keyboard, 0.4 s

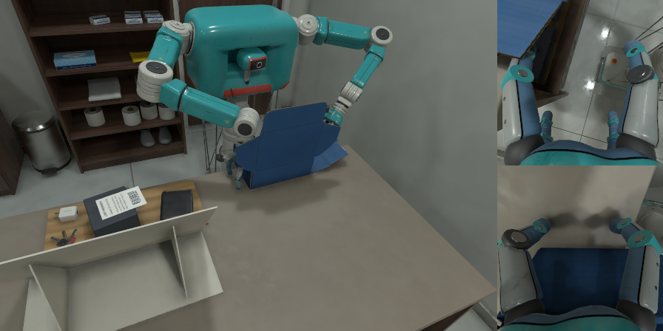R 30 698 754, 3 100 1, 37 -2 93, 95, tips 0 -55 123, 54 0 123, 0 54 123, -53 0 123. L 339 721 1035, -49 79 -37, -87 -43 22, 126, tips 0 73 123, 73 0 123, 0 -73 123, -73 0 123. Base. Camera 1531, 4 65 76, 100 -6 0

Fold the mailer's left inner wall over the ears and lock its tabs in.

R> x1 index 1 0 0 middle 0 1 0 ring -1 0 0 L> a18 r59 s11 i8 q4 l10 x1
